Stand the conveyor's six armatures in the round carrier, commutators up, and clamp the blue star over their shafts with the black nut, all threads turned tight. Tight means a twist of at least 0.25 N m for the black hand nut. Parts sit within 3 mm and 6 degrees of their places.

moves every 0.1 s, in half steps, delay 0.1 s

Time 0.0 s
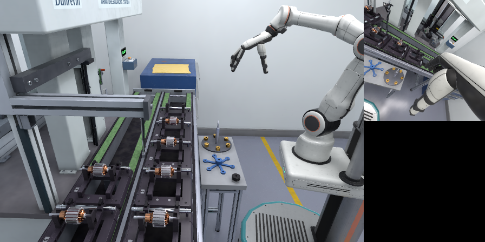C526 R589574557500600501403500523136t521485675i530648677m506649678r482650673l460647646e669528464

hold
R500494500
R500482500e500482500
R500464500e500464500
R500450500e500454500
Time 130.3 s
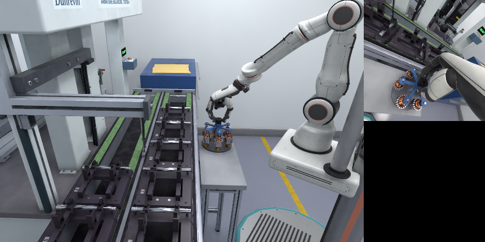C526 R553635534501600500400501509035t522539676i534594678m509596678r486559580l469559573e645505482

R502500503498440501500m500508499r500498508l501497508
R502500503498428501500t500495500i500505500m500504500r500499506l501498505
R501500502498410501500i500501500r500500504l502497505
R502500503497396499500m500498500r500500503l501498504
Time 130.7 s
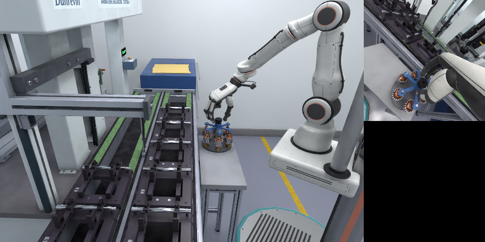C526 R553635535500600501408500460047t522533676i534601678m509602678r486557587l469556579e636507493

R502502503499386498500m500499500
R502502503499384498500r500500503
R501502502499384498500r500500503l500501502
R501502502498384497500r500500503
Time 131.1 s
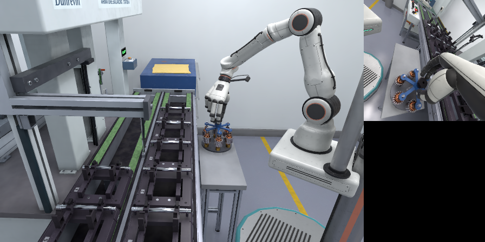C526 R553635535498600501471500404047t522532676i534601678m509601678r486557591l470554582e620514507

R501502502500384496500r500500503l500501502
R498502501501382497500
R500502500501384497500
R499500498502382496500
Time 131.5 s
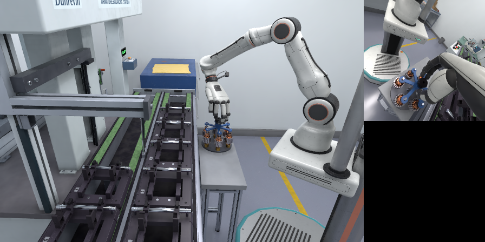C526 R552635536499600498564500423047t522532676i534601678m509601678r486557594l469555584e605522509

R499500498503382498500
R497500499503382498500t500504500i500495500m500495500
R500498500503386498500t500510500i500489500m500489500
R499496498504410500500t500510500i500488500m500488500
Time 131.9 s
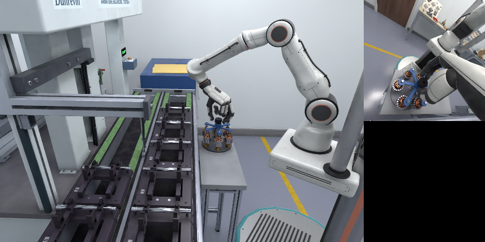C526 R552635536500600497599500489039t522536676i534596678m509596678r486557594l469555584e601521500

R501496497504456500500t499510500i500495500m500495500
Rt500503499i499498499m500498499
Rt501516495i498492497m500492496r500501497l501501497
Rt502528490i498484495m499485493r500500496l501501496
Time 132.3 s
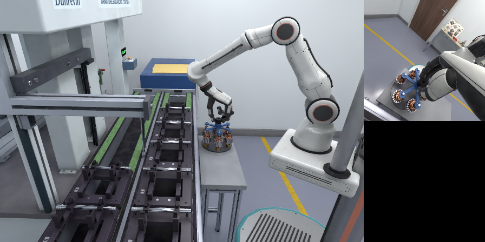C526 R552635536501600499600499508030t522541676i533592678m509592678r486557593l470556584e602520496

Rt503532489i498482495m499483493r500500496
Rt503532489i498482494m499482493r500500496l501501496
R502494503r500500496
Rr500500496l501501497
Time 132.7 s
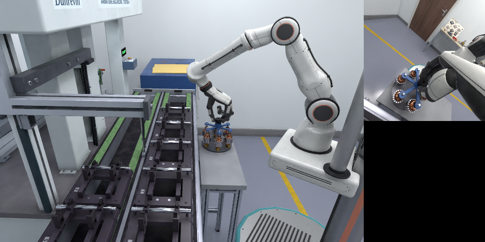C526 R552635536501600499600499508027t521542676i534590678m508591677r486557588l470557579e602520496

Ri497483495r500501496l500501497
hold
Rr499501496l500501497
R502496503500506500500
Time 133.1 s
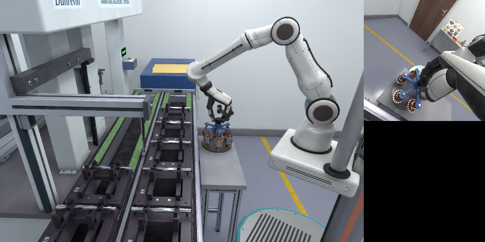C526 R552635536501600499600499508027t521542676i534590678m508591678r486558584l470558575e602520496

R504496502500548500500r499501497l500501497
R504496502501594502500
R505496504498614501500t504533488r500502498
R505496504498618501500
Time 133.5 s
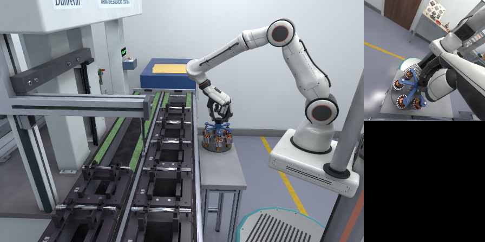C526 R552635536500600500583500444027t521542676i534590678m508591678r486559580l469559573e601523504

R506494503498618501500
R506494503497618502500r500502499
R506494503497620502500
R505494501497620502500
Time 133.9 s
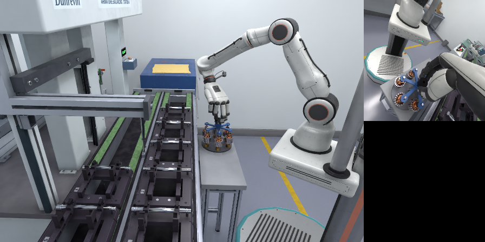C526 R552635536501600500521500402027t521542676i534590678m508591678r486561580l469559572e610520510

R504494500499622503500
R504494500499618503500
R504494500499620503500
R503494498501620502500
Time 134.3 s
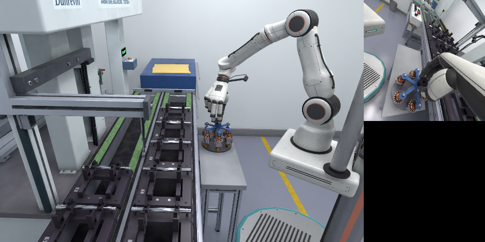C526 R553636536501600499437500422027t522542676i534590678m508591678r486561580l469559572e626511504

R503494498503616501500
R503496498503608501500
R503496498501590502500
R503494498503570501500
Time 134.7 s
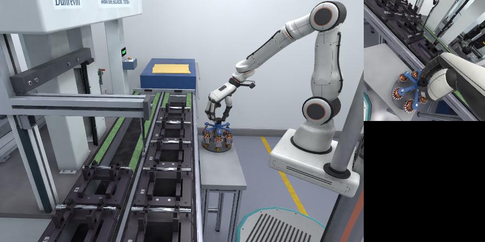C526 R553636535501600498400501496027t522542676i534590678m508591678r486561580l469559572e640506488

R502496499503558501500
R502496499503556501500
R502496499503544501500t502520494i498489497m500490496
R502496499503524501500t500503499i500498499m500498499
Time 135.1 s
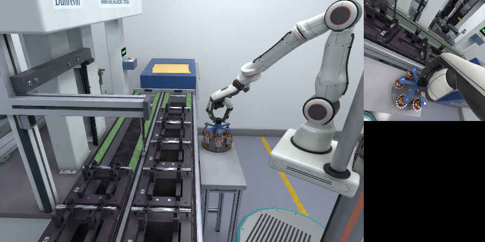C526 R553636535501600499404501529027t522542676i534590678m508591678r486561580l469559572e647505481

Rt500499500i500501500m500501500
R502496499502498499500t500499500i500502500m500501500
R503496501500486500500t500499500i500502500m500501500
R503498501500464500500t500498500i500502500m500502500
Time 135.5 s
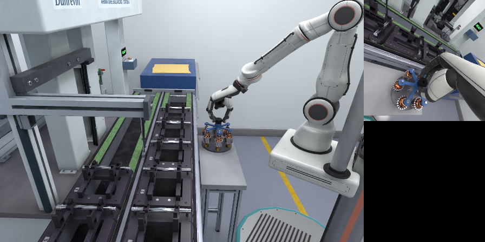C526 R553635535501600500403501525032t522540676i535593678m508593678r486561580l469559572e647505480

R501498502500446500500t500493500i499508500m500507500r500498503l500498503
R501500502498440501500t500493500i499509499m501509499r500496505l500498505
R502500503498432501500i499507499m501508499r500497510l501497508
R502500503498414501500i500502500m501502500
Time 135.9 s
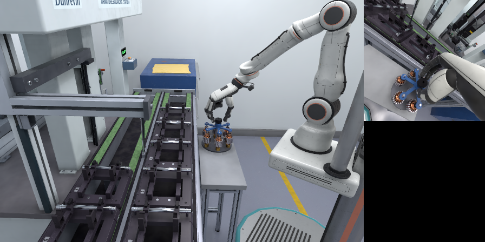C526 R553635535500600500401500484047t521533676i534602678m509602677r486558585l469557577e640505488

R502500503497400499500i500499501r500499506l500500504
R502500503497390499500t500499501r500500503l500500502
R501502502499386498500i500499500m500499500r500500503l500500502
R501502502499382498500r500500503l501500502
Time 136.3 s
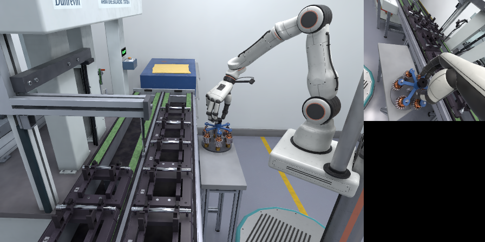C526 R553635536499600501452500412048t521532677i534601678m509601678r486557592l469556582e626511503

R501502502499380498500l501500502
R501502502498382497500
R500502500500384496500l500499501
R499502498501384497500
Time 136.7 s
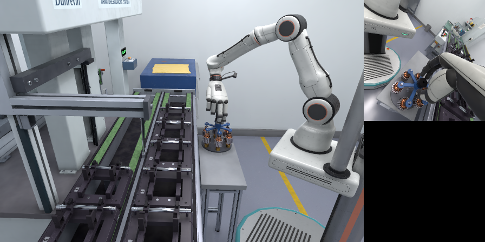C526 R552635536498600499539500408048t521532677i534601678m509601678r486557594l470556584e609520510

R499500498502386496500
R499500498503384498500
R497500499503386498500t500504500i500496500m500497500
R499498498503384498500t500510500i500491500m500491500
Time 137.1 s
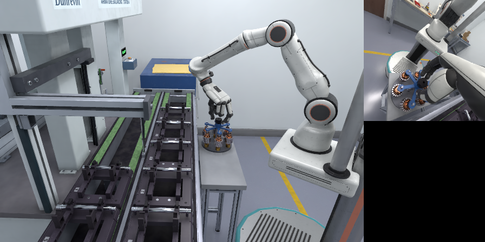C526 R552635536499600498592500460047t521533677i534600678m509600678r486557594l469555584e601522503

R499498498503394498500t500513500i500488500m500488500
R501496497503438501500t500502500i500499500m500499500
R500496500503480501500t501506498i499498499m500498498r500500498l501500499
Rt501519493i498491496m499492495r500500496l501501496
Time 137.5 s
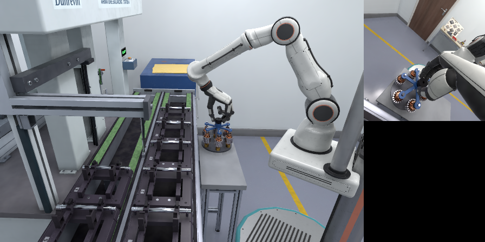C526 R552635536500600498600500509033t522541677i534594678m509595678r486557594l470555584e603519497

Rt503532488i498484495m499485494r500500496
Rt502526491i498486496m499486495r500500496l501501496
Rt502520494i499488497m500488496r500500496l501501497
R504498500500530500500r500500496l501501497
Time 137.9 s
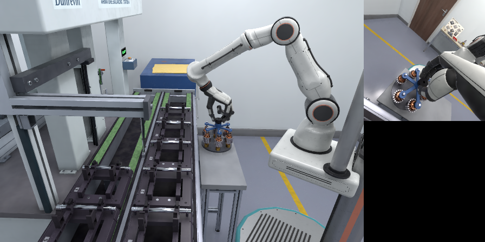C526 R552635536501600499600499508028t522544675i534593677m509595677r486557588l470557579e602520496

R504498500500578500500r500501496l500501497
R505498501500610500500t501522493i498488497m499487496r499501496l500501497
R505498501498618501500t502526491i497486496m499486495r499501496l500501497
R505498501498616501500t502529490i497485496m499484495r499501496l500501497
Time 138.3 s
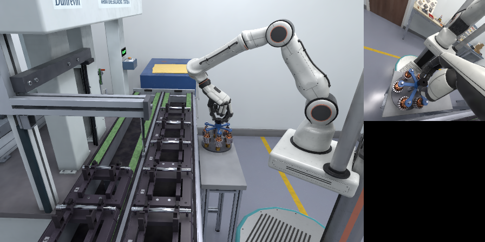C526 R552635536500600500581500442028t522544676i534592678m509594677r486558583l470558575e602523505

R505498501497618502500t503531489i497484495m499484494l500501497
R504498500497620502500r500502498
R504496500497620502500r500502498
R503496501499620503500
